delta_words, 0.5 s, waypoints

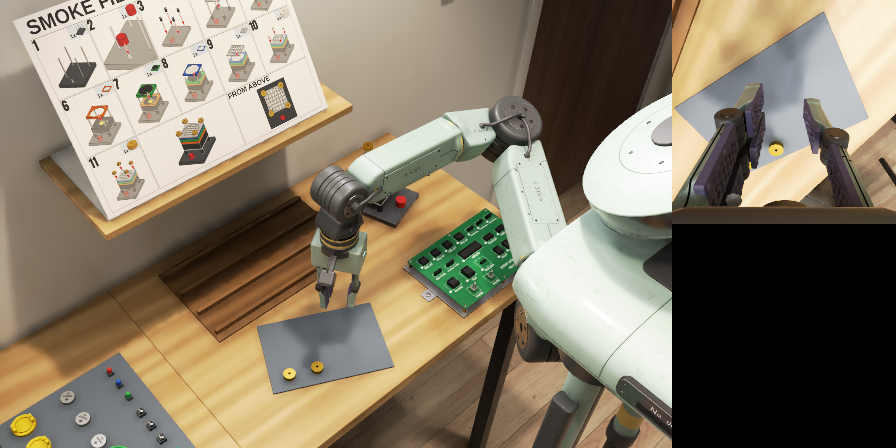R 12 1067 868, 1 100 0, 96 -1 -27, 33. Base. Camera 1164, 0 71 70, 100 -1 0

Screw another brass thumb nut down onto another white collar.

R left 40 down 42 near 95 ccw 19
